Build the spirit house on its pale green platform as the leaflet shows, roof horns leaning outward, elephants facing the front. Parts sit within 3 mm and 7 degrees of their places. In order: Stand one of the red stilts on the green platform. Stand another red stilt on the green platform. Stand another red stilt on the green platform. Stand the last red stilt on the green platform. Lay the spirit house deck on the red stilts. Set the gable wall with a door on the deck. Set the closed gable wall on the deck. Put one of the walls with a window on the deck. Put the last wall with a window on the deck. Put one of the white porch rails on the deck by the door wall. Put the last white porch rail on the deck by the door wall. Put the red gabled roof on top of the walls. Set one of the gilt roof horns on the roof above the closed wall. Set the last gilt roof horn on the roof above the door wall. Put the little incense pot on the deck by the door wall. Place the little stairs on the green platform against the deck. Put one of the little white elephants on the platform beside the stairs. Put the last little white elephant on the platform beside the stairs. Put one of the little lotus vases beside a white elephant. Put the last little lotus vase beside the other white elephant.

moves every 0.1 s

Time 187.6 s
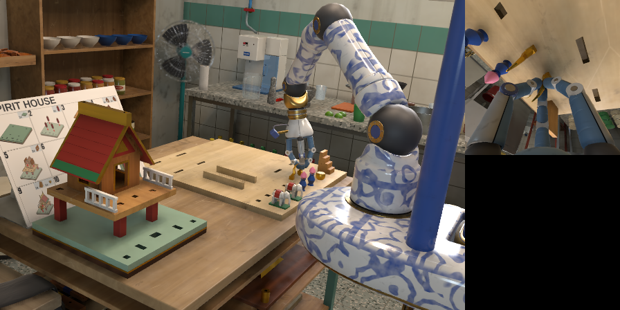C518 R568624630520597489507510599004t500490646i509505646m491505646e566514573

R500484500500499501500
R498483500499497501500
R492478497499489503500
R485472494498480505500
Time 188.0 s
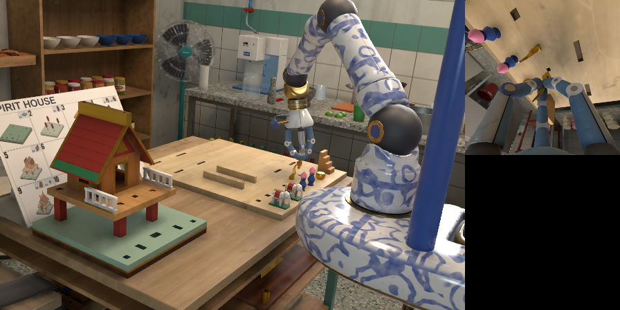C518 R566616629518598490496511599004t500491646i508505646m491505646e568509570

R475466488498473506500
R467464482498469506500
R462465477498468507500
R460466475498468507500
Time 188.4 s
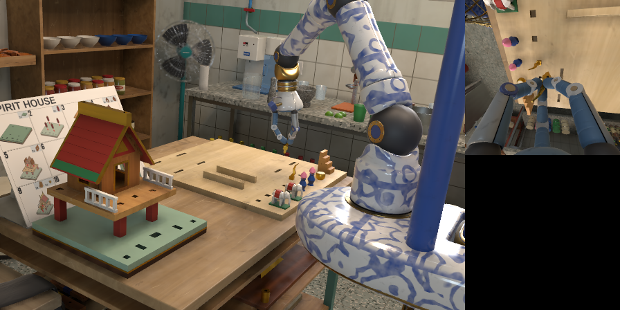C518 R552602621512599494453511587004t500491646i508505646m491505646e570499561

R460468475498468506500
R460470474499467506500
R460471474500467506500
R460472473500468505500
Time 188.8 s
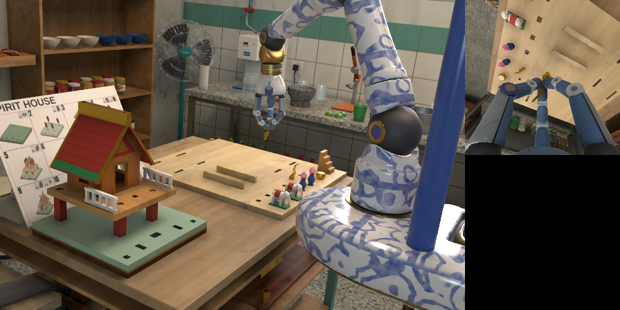C518 R535589610506600498417506555004t500491646i508505646m491505646e572492551

R459473473500468505500
R459474474501468505500
R459475475502468505500
R459475475502468504500
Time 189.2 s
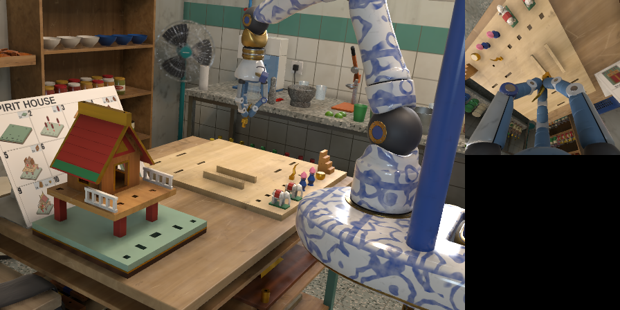C518 R518578599499600502401499512004t500491646i508505646m491505646e572489544

R457476475503467504500
R457477476504467504500
R457477475504468504500
R456477476504468503500
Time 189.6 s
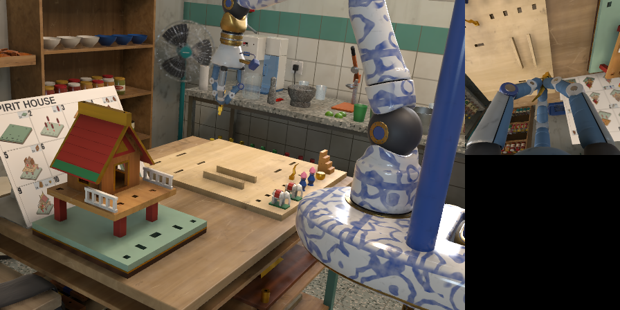C518 R500568588493600505406495465004t500491646i508505646m491505646e570488540

R454478477505468503500
R453479477506468502500
R452479478507468502500
R450480480507468502500
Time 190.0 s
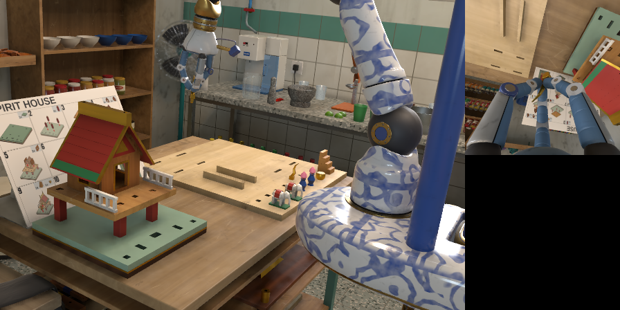C518 R480559579487599509433498426004t500491646i508505646m491505646e563491540

R448481482507468502500
R446482483508468502500
R444484487508469501500
R446486491508470501500
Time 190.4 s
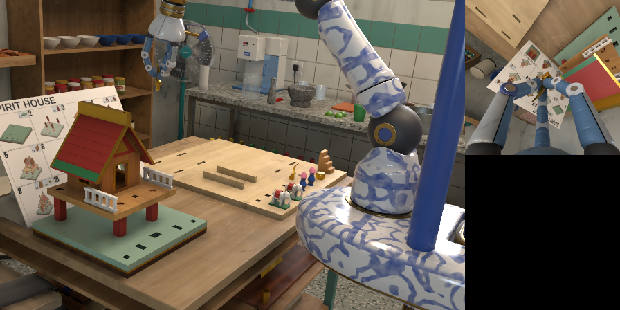C518 R457552572481597512473507404004t500491646i508505646m491505646e549499542

R458492496507475501500i494495496m507497496
R474496500506482501500
R488498501504490501500
hold
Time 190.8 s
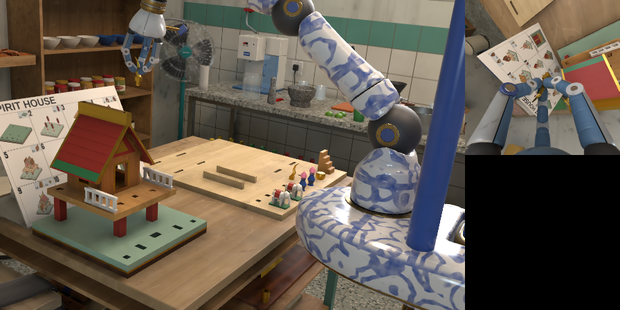C518 R447551572478596514495514401004t500491646i509505646m491506646e537509542

hold
hold
B500502500
B500510500
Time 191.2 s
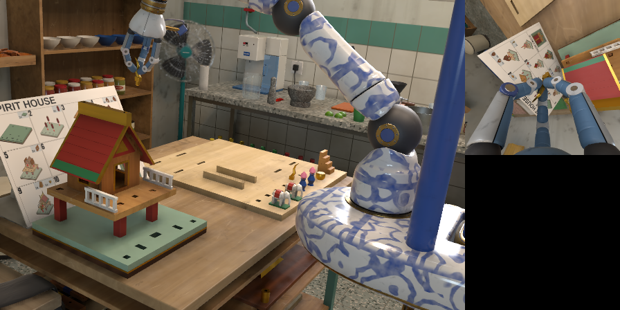C518 R447550571477596515495514401004t500491646i509505646m491506646e538509541

B500520500
B500531500
B500539500
B501545499
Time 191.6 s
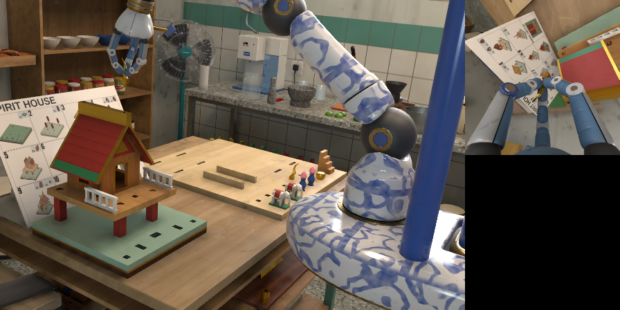C518 R440550560477596515495514401004t500491646i509505646m491506646e532509532

B501548499
B501550499
B500548500
Rt500506497i493496497 B500545500
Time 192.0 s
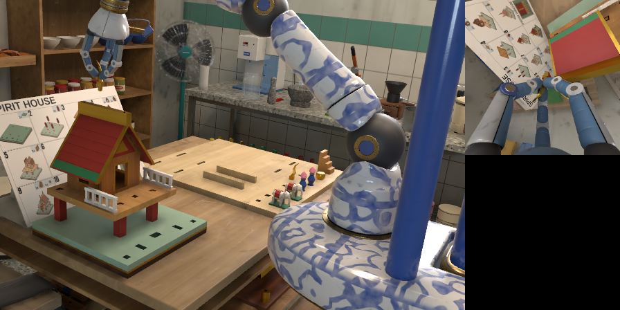C518 R429551543477596515494514401004t500491646i509505646m491506646e521509515

B500538499
B500529499
B500518500
B500508500
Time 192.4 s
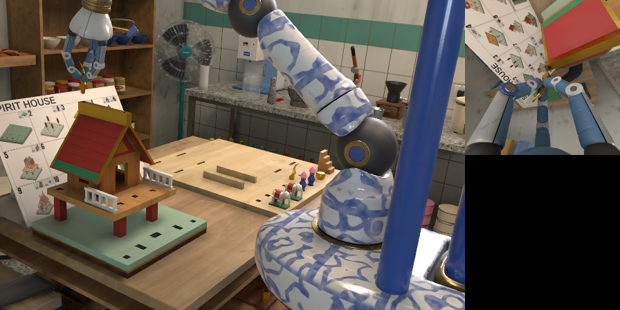C518 R423551534477596515494514401004t500491646i509505647m491506646e514509504

hold
hold
hold
hold
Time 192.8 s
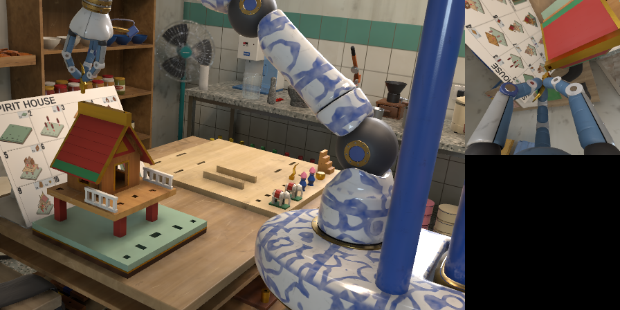C518 R423551534477596515494514401004t500491646i509505647m491506646e514509504

hold
hold
R501503500
R501506501
R501505501i493496496m506496497
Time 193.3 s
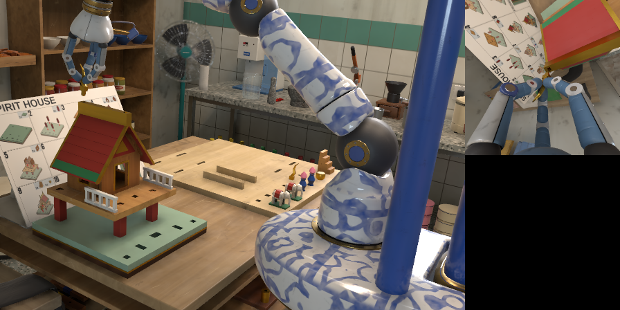C518 R424552535477596515494514401004t500491646i509505647m491506646e514508504

hold
R500501500
R500500500
hold
hold
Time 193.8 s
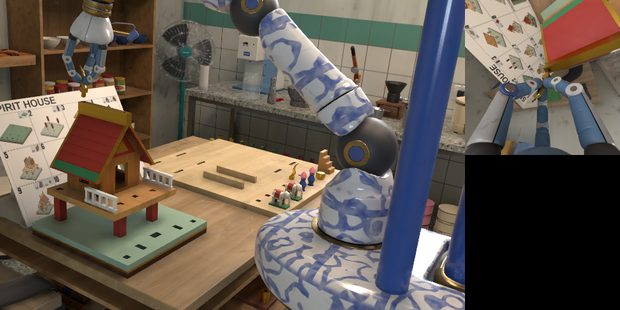C518 R423553535477596515494514401004t500491646i508505646m490505646e515508504

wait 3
R501501500
R501503500
R501504499
R501504499500500499500
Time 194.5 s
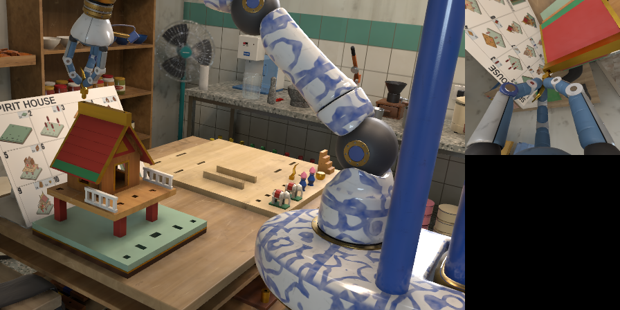C518 R424554535477596515494514401004t500491646i508505646m490505646e515508504

R501504500
R500504501500500498500
R500504501499500498500
R499505500498500498500
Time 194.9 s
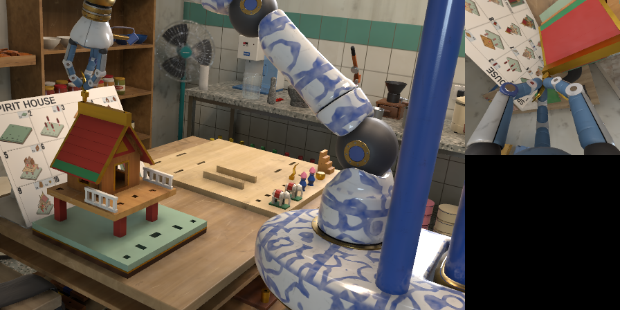C518 R424555535480597514495513401004t500491646i508505646m490505646e514509505

R499505500498500498500
R499504501499500498500
R499505501499500498500
R499504501499500498500
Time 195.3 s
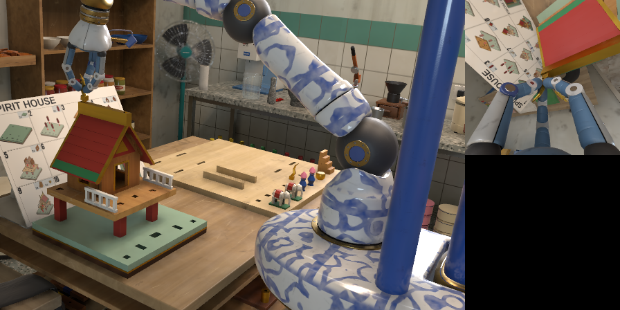C518 R424558535483598512495512401004t500491646i508505646m490505646e511512505

R500503500
R500502500
hold
hold
